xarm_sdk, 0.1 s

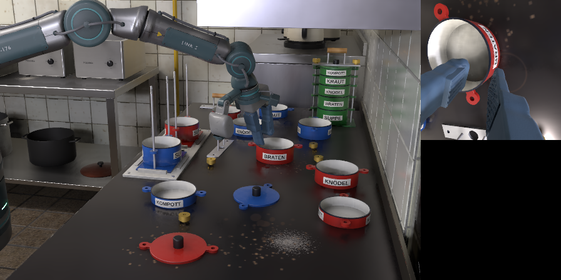R 809 284 76, 22 27 -94, -58 -73 -35, 27. Base. Camera 843 -1022 505, -13 94 -32, 99 13 0
arm.set_servo_cartesian([808.9, 283.6, 75.6, -159.2, -0.3, -38.4])
arm.set_gripper_position(255)
base.move(0.0, 0.0, 0.0)

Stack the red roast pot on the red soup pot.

arm.set_servo_cartesian([808.6, 283.3, 57.6, -159.2, -0.3, -38.5])
base.move(-0.1, -0.2, 0.0)
